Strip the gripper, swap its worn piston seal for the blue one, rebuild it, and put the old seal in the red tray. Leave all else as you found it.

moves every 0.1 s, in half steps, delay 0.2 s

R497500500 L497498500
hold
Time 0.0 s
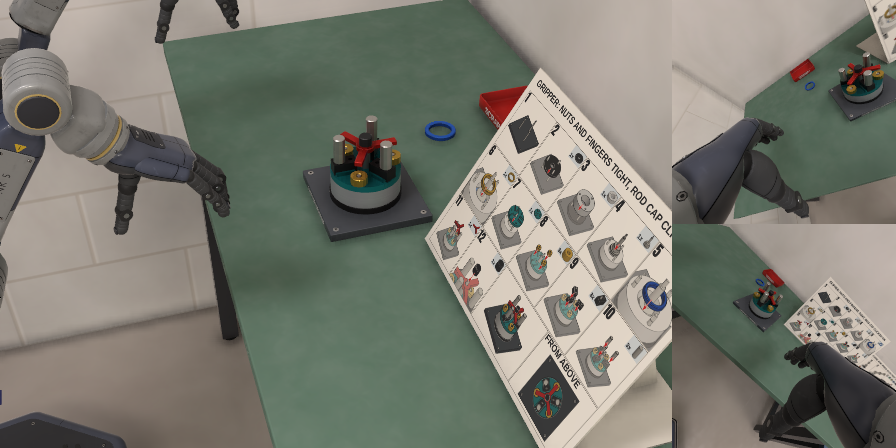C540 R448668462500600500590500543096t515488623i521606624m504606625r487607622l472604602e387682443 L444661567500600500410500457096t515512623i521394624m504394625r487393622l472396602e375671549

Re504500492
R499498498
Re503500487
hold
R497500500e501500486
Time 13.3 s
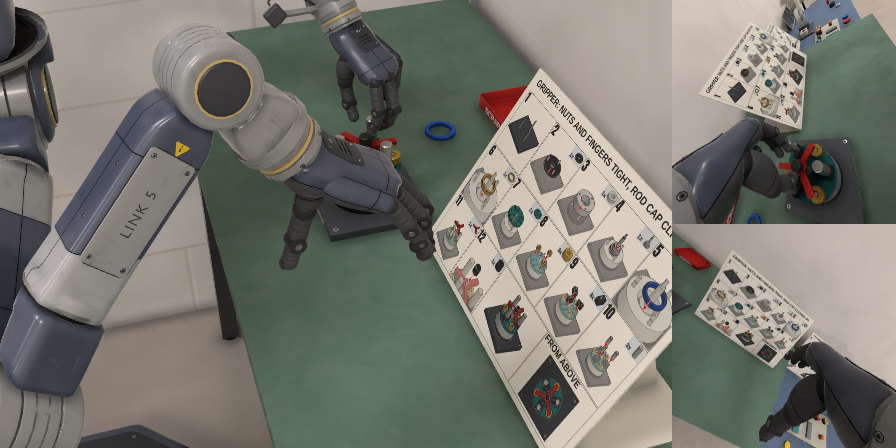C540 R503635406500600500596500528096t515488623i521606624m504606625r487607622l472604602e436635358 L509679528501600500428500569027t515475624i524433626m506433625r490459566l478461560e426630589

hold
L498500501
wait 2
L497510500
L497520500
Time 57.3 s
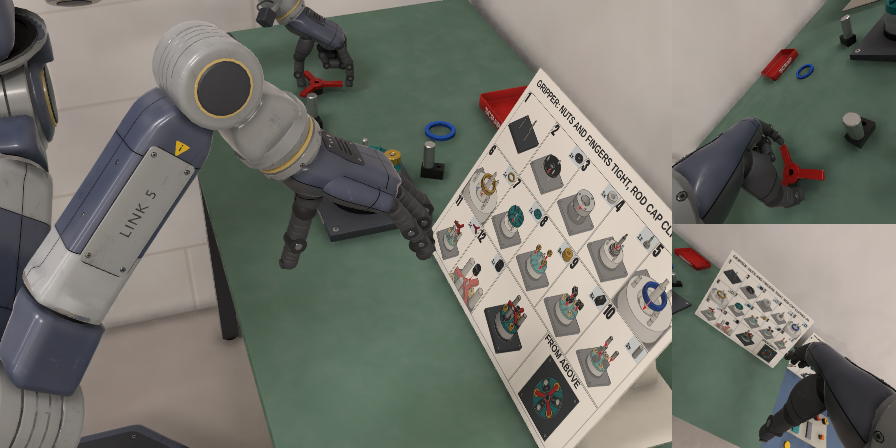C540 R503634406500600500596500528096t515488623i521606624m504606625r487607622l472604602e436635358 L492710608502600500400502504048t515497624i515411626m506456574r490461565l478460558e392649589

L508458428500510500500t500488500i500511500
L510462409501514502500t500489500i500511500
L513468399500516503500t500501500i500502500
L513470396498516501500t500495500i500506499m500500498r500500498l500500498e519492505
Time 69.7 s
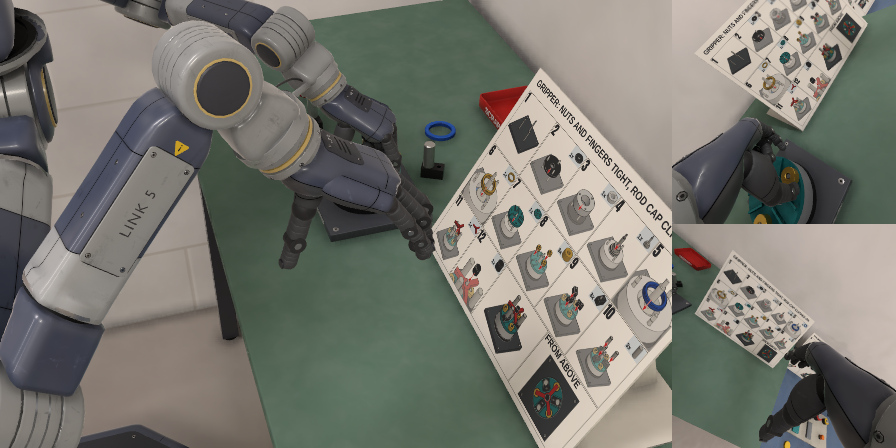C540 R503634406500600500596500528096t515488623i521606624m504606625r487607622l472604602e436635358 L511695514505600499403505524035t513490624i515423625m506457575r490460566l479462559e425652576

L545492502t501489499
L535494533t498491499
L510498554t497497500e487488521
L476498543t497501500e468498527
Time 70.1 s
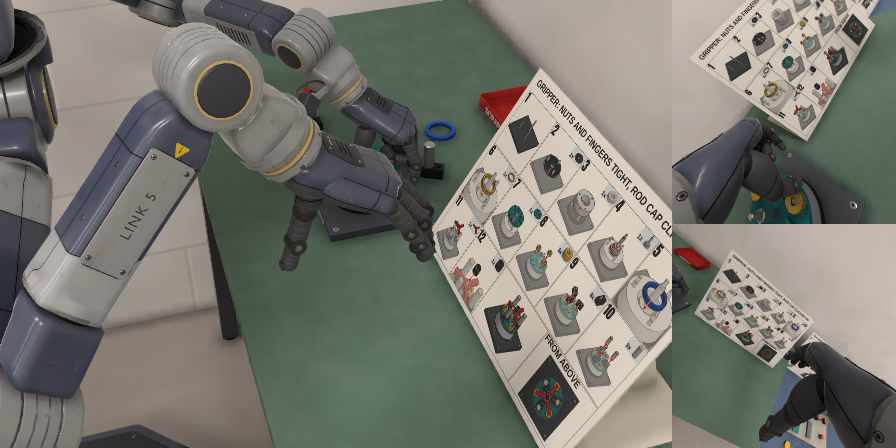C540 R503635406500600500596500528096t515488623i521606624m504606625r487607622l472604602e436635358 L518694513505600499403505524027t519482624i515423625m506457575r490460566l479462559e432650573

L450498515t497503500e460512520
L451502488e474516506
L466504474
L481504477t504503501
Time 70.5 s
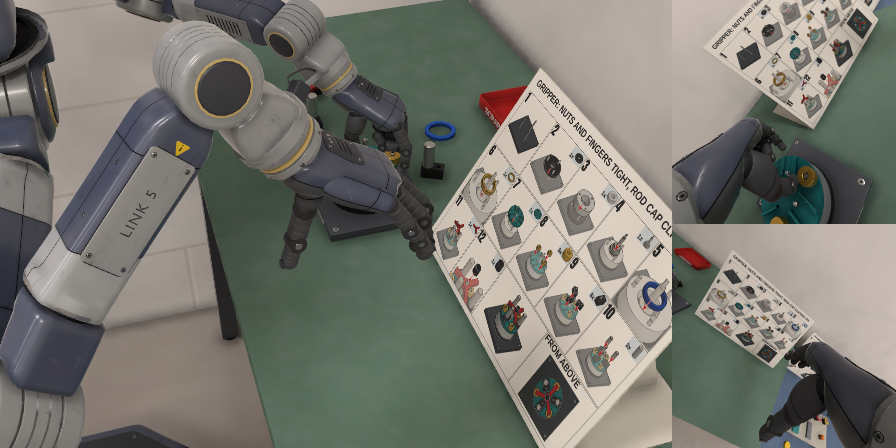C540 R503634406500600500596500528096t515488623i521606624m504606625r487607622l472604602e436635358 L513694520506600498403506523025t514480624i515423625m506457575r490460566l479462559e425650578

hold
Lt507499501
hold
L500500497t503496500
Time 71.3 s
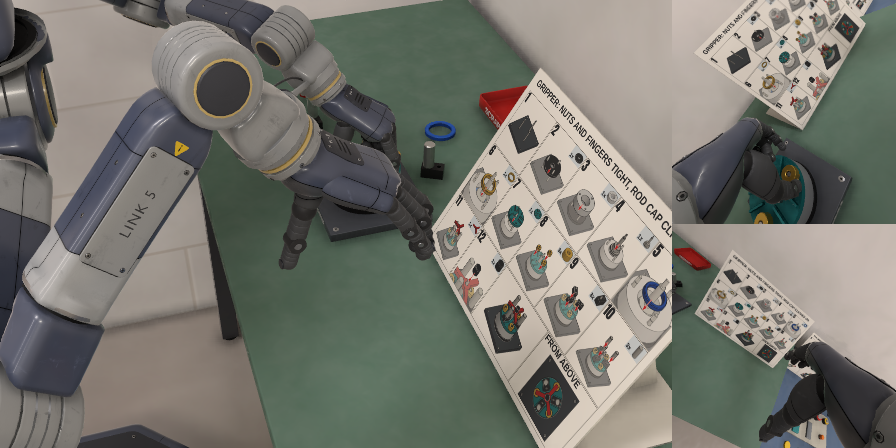C540 R503634406500600500596500528096t515488623i521606624m504606625r487607622l472604602e436635358 L510695515505600499404505526033t516487625i515423625m506457575r490460566l479462559e425652577

L534496488t499491499
L544494500502502499500t497492499
L533494527t497498500
L512496552t498503500e491486520
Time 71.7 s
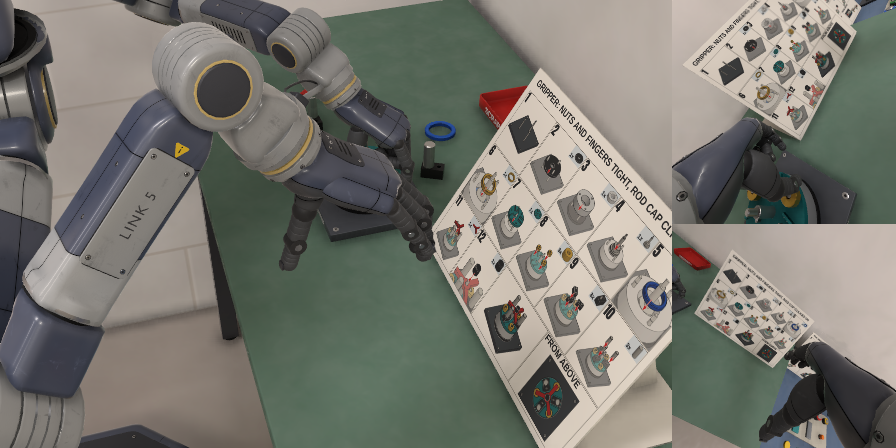C540 R503635406500600500596500528096t515488623i521606624m504606625r487607622l472604602e436635358 L516695511505600498405505531025t518480624i515423625m506457575r490460566l479462559e430650575

L477498545
L450498521t499504500
L451500494
L464504475
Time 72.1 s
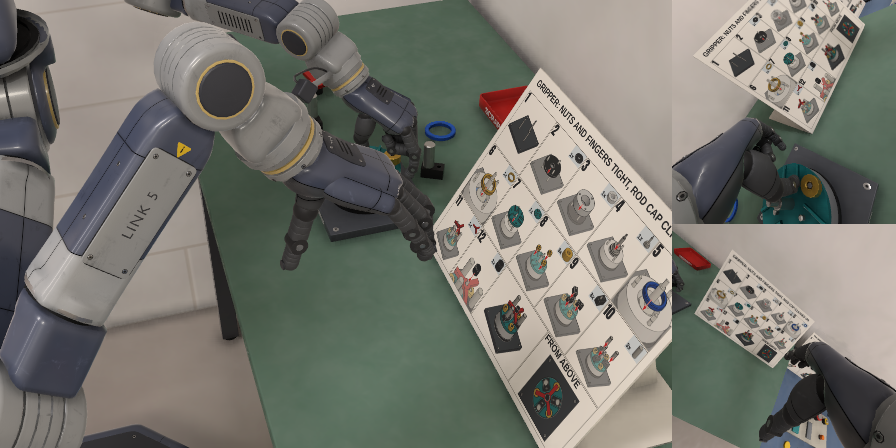C540 R503635406500600500596500528096t515488623i521606624m504606625r487607622l472604602e436635358 L516694519506600498405506532026t515481624i515423625m506457575r490460566l479462559e429647578

L480506467
L495504465t507501501
L511502470t508497501
L523500478t507493500
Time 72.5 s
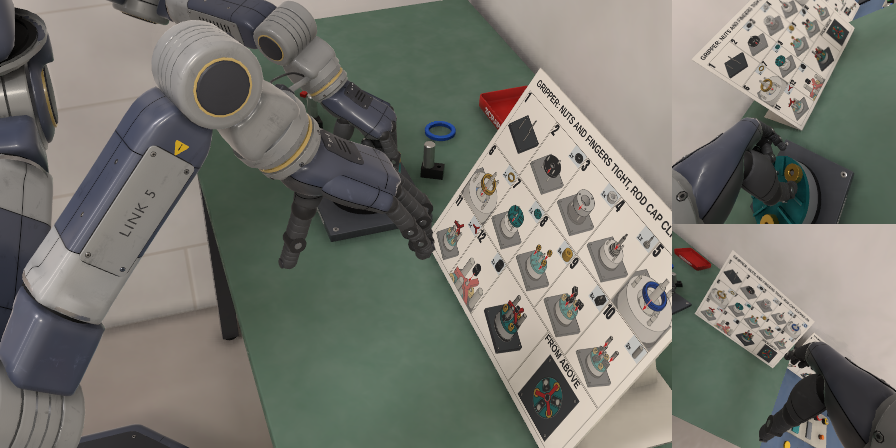C540 R503634406500600500596500528096t515488623i521606624m504606625r487607622l472604602e436635358 L510695515506600499405506532033t510488624i515423625m506457575r490460566l479462559e424651578

L535496486t504490500
L544494500t501489499e535478489
L537494529t498492499
L515496550t497498500
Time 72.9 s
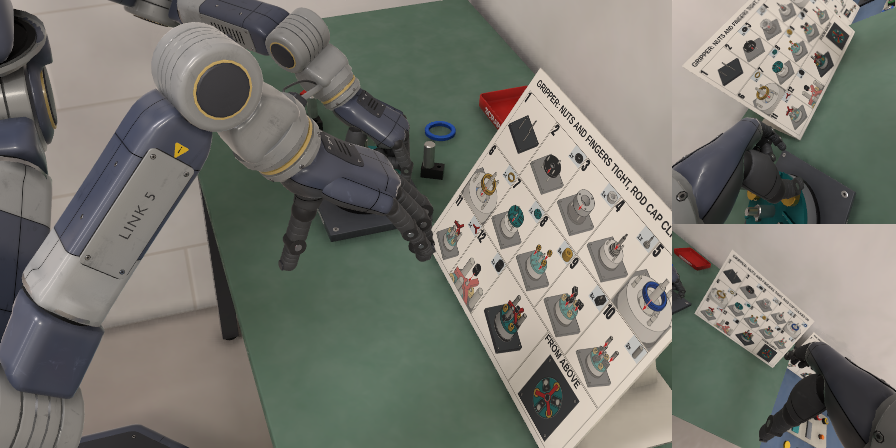C540 R503635406500600500596500528096t515488623i521606624m504606625r487607622l472604602e436635358 L516695511505600499405505532029t520484625i515423625m506457575r490460566l479462559e430650575

L479498543t496502500
L450498521
L448500494t498503500
L464504475
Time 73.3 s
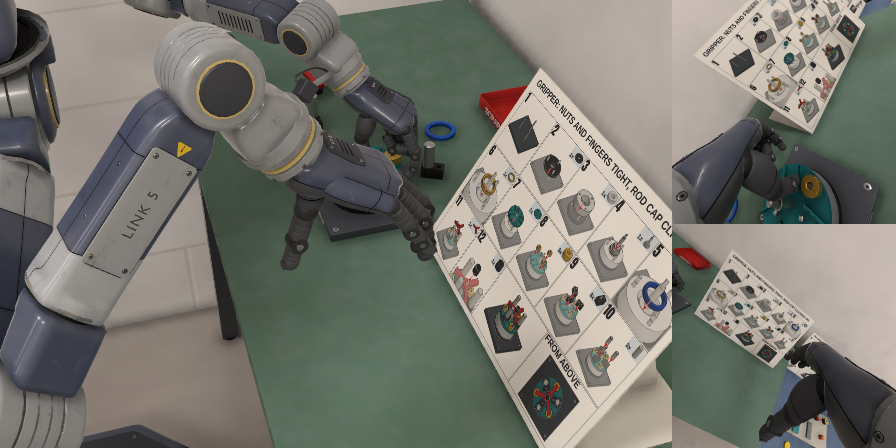C540 R503635406500600500596500528096t515488623i521606624m504606625r487607622l472604602e436635358 L516694519505600498405506532025t516480624i515423625m506457575r490460566l479462559e428648577

L482506466t504503501
L496504464t507501501e518500488
L510502471
L523500478t507493500
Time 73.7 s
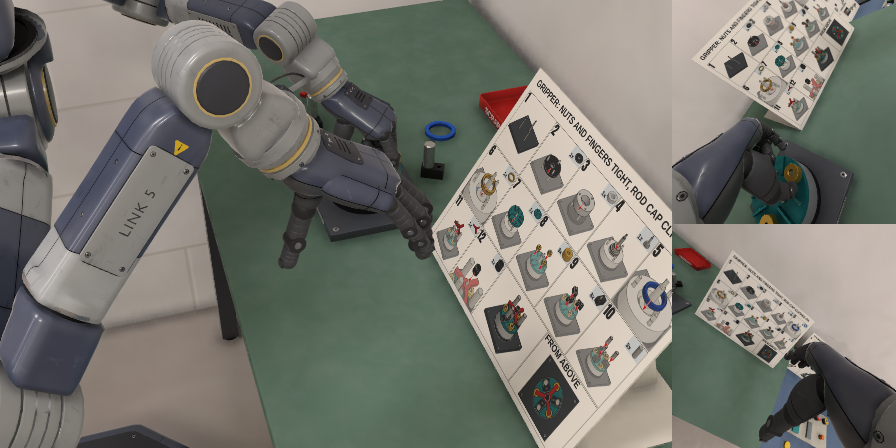C540 R503634407500600500596500528096t515488623i521606624m504606625r487607622l472604602e436635358 L510695516506600499405506532032t509486624i515423625m506457575r490460566l479462559e424651578

L538496487t503491499
L546492499t501490499
L534494529t498495499
L514498551t497500500
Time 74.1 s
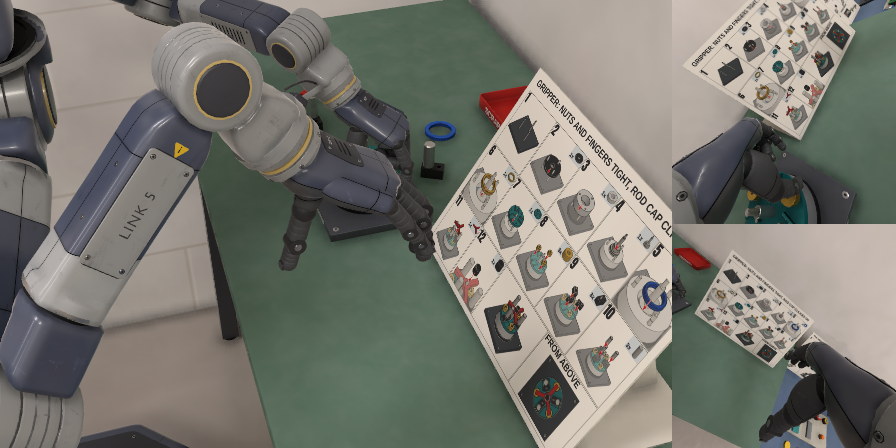C540 R503635406500600500596500528096t515488623i521606624m504606625r487607622l472604602e436635358 L515695511505600498405505532030t519485625i515423625m506457575r490460566l479462559e430650575

L477496545t497502500e469498525
L450498521e459508523
L451502494e469514510
L466504474t500502501
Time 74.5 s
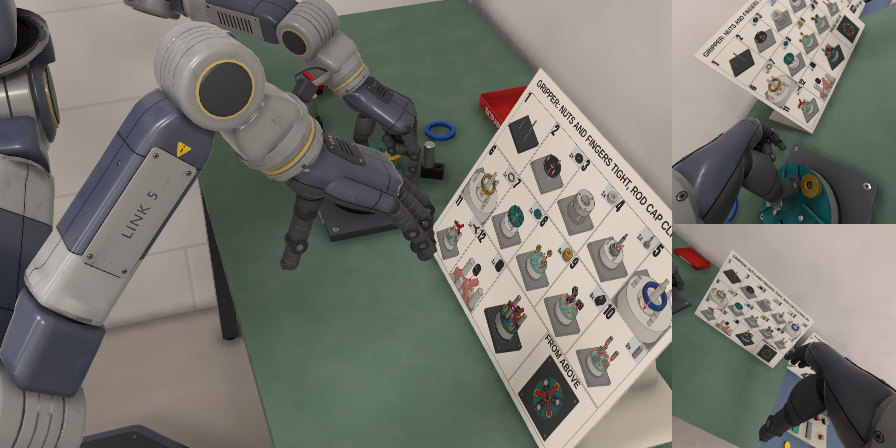C540 R503634406500600500596500528096t515488623i521606624m504606625r487607622l472604602e436635358 L516694519506600498405506532026t515481624i515423625m506457575r490460566l479462559e428648577

L481504464t503503501
L494504464t506500501
L510502471t507497500
L520500481t504494500
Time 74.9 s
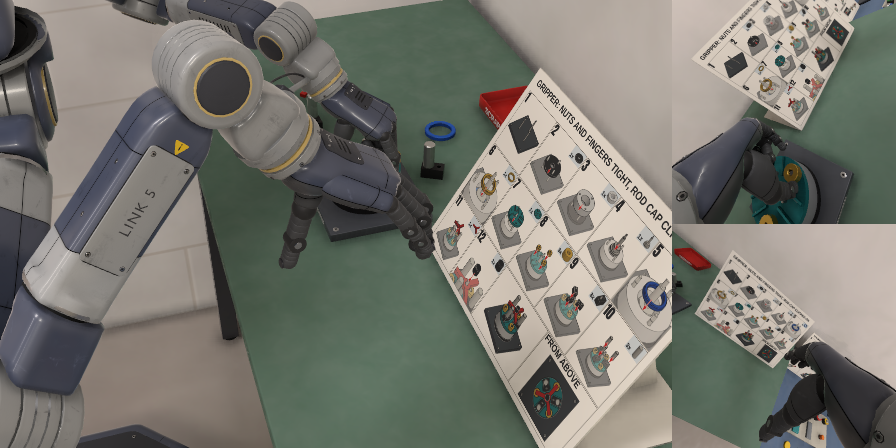C540 R503634407500600500596500528096t515488623i521606624m504606625r487607622l472604602e436635358 L510695516506600499405506532032t510487624i515423625m506457575r490460566l479462559e424651578

L510496481t501493500
L492494481t499495500
L469494497t498499500
L457496520500500500500t497497499i500504500
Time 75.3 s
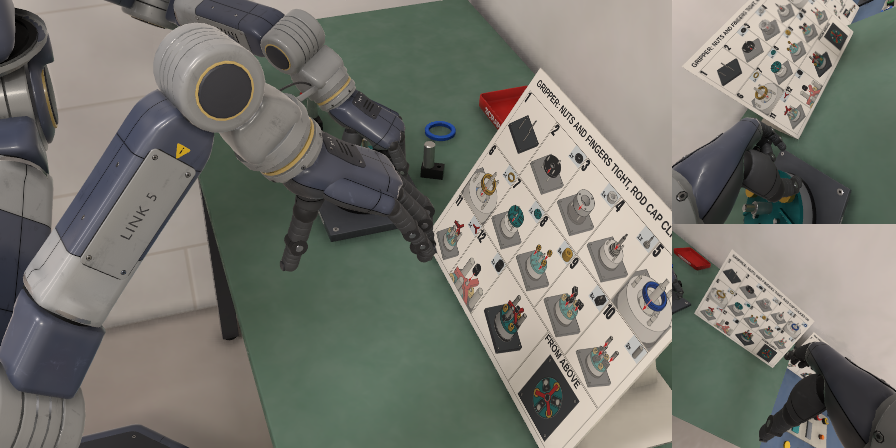C540 R503635406500600500596500528096t515488623i521606624m504606625r487607622l472604602e436635358 L513695510505600499405505532027t518482625i515423625m506457575r490460566l479462559e428651575

L468500539501500507500e475492526
L487504547503500510500t499499500i500501500e493480524
L498504533504500507500t500495500i500504500m500500499r500500499l500499500
Lt500500501i500502500m500499500r500499500
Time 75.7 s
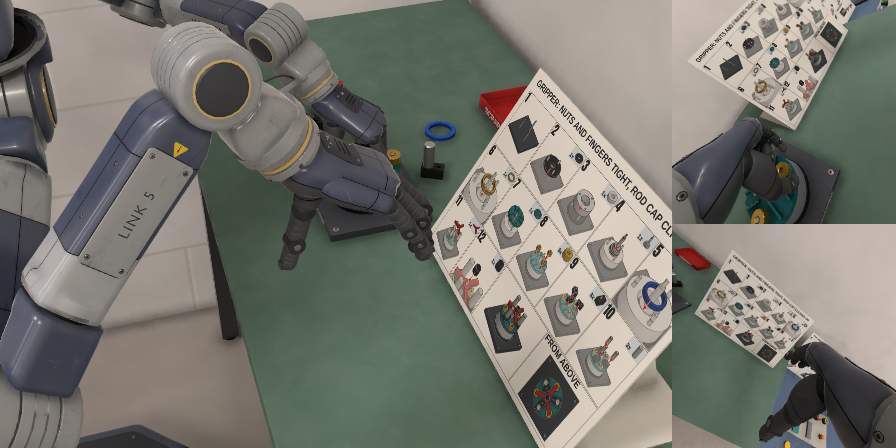C540 R503634406500600500596500528096t515488623i521606624m504606625r487607622l472604602e436635358 L506695515503600499405503532023t515479624i515426625m506457574r490460566l479462559e423652578

Lt500497500i500504500m500500499
Lt500498500m500500501r500500501l500500501
Lt500495500i500504500
Lt500495500i500504500
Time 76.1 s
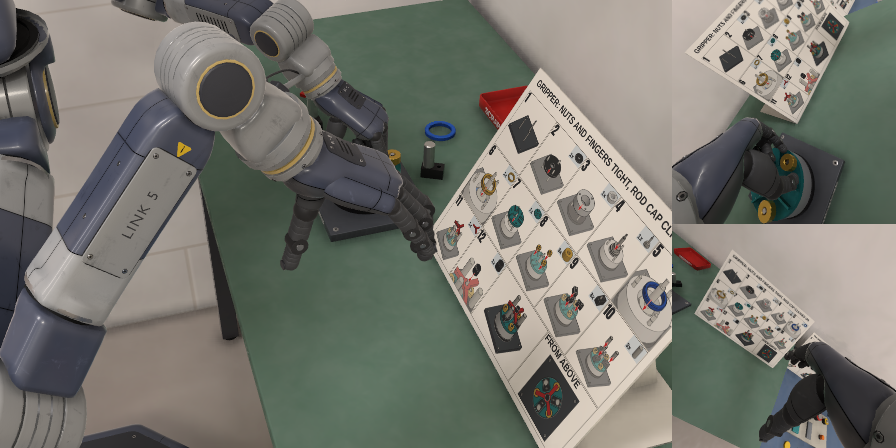C540 R503635406500600500596500528096t515488623i521606624m504606625r487607622l472604602e436635358 L506695517500600500405500532020t515477625i515428625m506457574r490459566l479461559e423650579

Lt500496500i500504500
Lt500495500i500504500
Li500504500
Lt499500500i500505500
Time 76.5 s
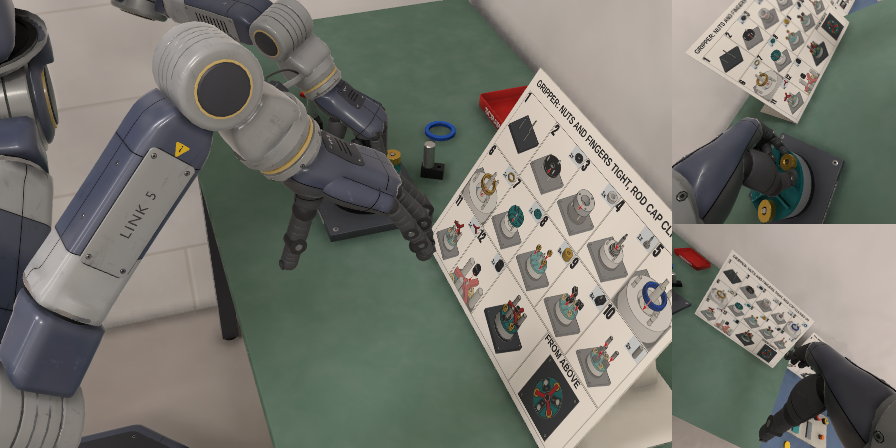C540 R503635406500600500596500528096t515488623i521606624m504606625r487607622l472604602e436635358 L506695517500600500405500532013t516472625i516432625m506457574r490460566l478461560e423650579

Lt500497499i500503499m500500499r500500499l501500499
Lt500492498i500507498m500500497r500500497l501500498
Lt501487497i501510497l501500497
Lm500500497r500500497
Lt501488497i502511497m500500497r500500497l501500497
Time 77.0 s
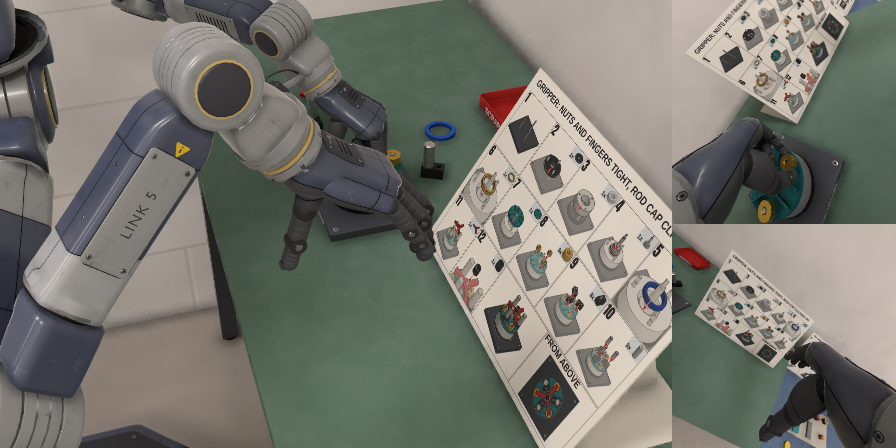C540 R503635406500600500596500528096t515488623i521606624m504606625r487607622l472604602e436635358 L506695517500600500405500532010t515471625i515434625m506457573r490460565l479461559e423650579

Lm500500497r500500497
Lm500500497r500500497l500500498
Lm500500497r500500497l500500498
L498498501
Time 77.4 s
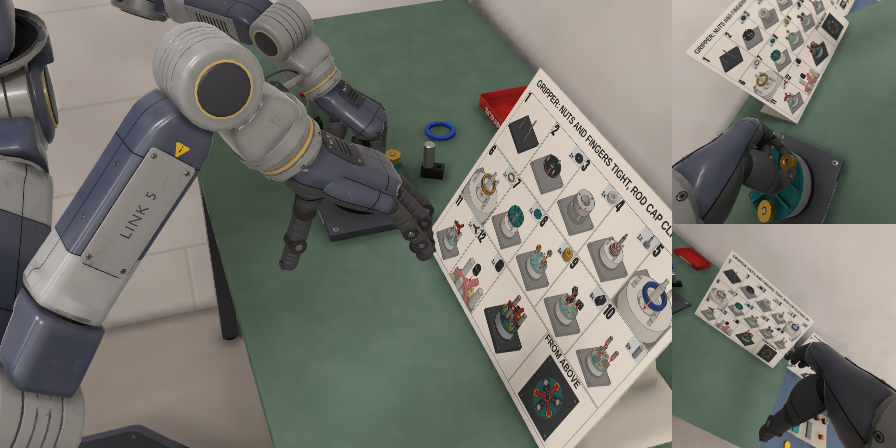C540 R503635406500600500596500528096t515488623i521606624m504606625r487607622l472604602e436635358 L506695517500600500405500532009t516470625i516434625m506457569r490460561l480461555e423650579

L498490501m500500497r500499497l500499498
L498484501
L497480500m500500497l500499498
L497476503500502500500
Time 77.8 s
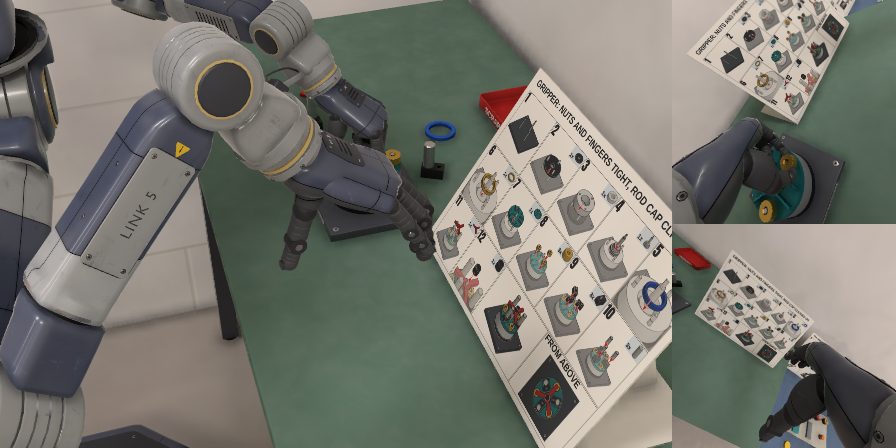C540 R503635406500600500596500528096t515488623i521606624m504606625r487607622l472604602e436635358 L506694517500600500405500532010t516470625i516434625m506457566r490460558l479460553e424650579

L495456519500504500500m500499498r499499499l500499499
L496440542500506500500
L492454569500512500500e471468537
L490478591500516500500m500499500r500498499l500499499e454476538
